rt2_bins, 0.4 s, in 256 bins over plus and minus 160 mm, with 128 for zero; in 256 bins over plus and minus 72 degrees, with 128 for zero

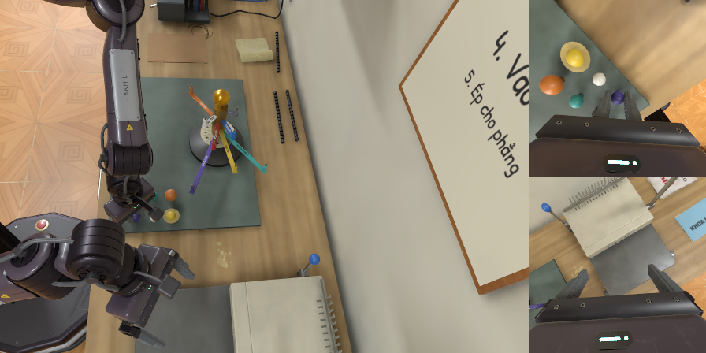R 596 -126 281, 48 -5 -88, -10 -99 0, 110. L 407 104 34, 0 0 -100, -47 -89 0, 22. Base. Camera 672 -252 984, 3 52 -85, 96 22 16

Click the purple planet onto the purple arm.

0 128 128 128 128 128 128 0 130 130 150 128 128 128 254 128 128 128
